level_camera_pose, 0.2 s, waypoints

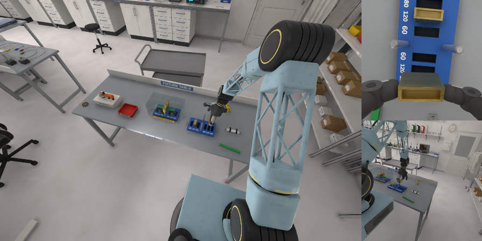R 233 825 611, -15 99 1, 27 3 96, 50, tips 0 -39 164, 30 98 175, 0 34 162, -30 98 175. Base. Camera 963, 0 81 59, 100 0 0
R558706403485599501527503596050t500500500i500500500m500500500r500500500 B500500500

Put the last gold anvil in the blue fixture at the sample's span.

R560718403485599502530502595035t500516494m500480493
